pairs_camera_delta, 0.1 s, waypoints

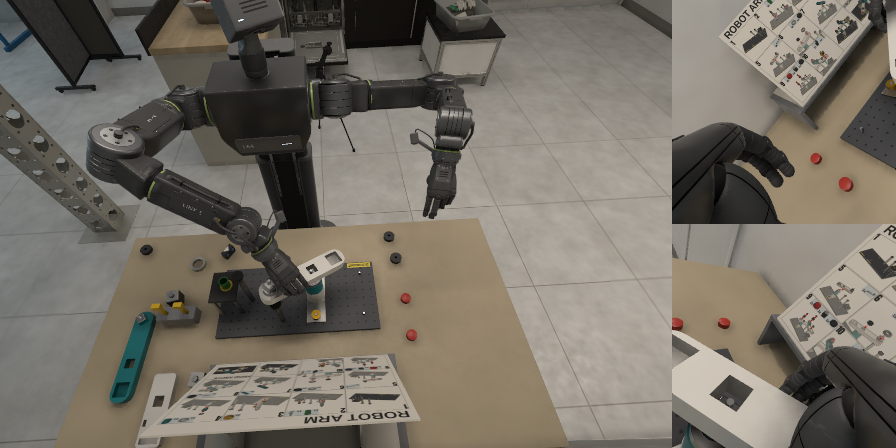R -99 138 788, 20 46 87, 61 63 -47, 47, tips 13 9 105, 17 69 105, 3 68 105, -10 67 102, -23 66 91. L 234 -47 774, 3 58 82, 20 -80 56, 40, tips 13 -13 105, 20 -66 105, 5 -66 105, -9 -33 56, -18 -33 50. Base. Camera 899, -3 -58 -81

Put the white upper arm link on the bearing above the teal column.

R: position x=+1 y=-1 z=+0 grip=-15 thumb thumb_x=-3 thumb_y=+13 thumb_z=-1 index index_x=+0 index_y=-4 index_z=+0 middle middle_x=+1 middle_y=-8 middle_z=-2 ring ring_x=+0 ring_y=-2 ring_z=+0 little little_x=+0 little_y=-1 little_z=+0 | L: position x=+0 y=+0 z=+0 rotation rx=-0.1 ry=+0.8 rz=+0.5 grip=+1 thumb thumb_x=+0 thumb_y=+0 thumb_z=+0 index index_x=+0 index_y=+0 index_z=+0 middle middle_x=+0 middle_y=+0 middle_z=+0 ring ring_x=+0 ring_y=+0 ring_z=+0 little little_x=+1 little_y=+0 little_z=+0 | base forward=+0 left=+0 turn_left=+0.0
